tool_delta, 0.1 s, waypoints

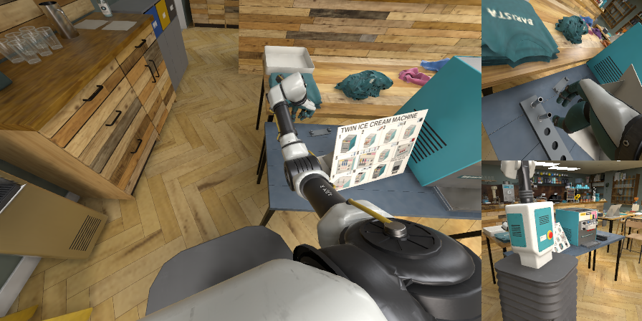R 280 508 593, 0 100 0, 89 0 46, 26, tips 15 26 124, 23 67 125, 6 68 125, -10 40 66, -21 39 60. Base. Head -20 52. Camera 1386, 2 83 56, 100 -2 0

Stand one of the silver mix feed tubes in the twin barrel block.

R499500502500500500499t500500500i500500500m500500500r500500498l501500500 B500500500 E497500
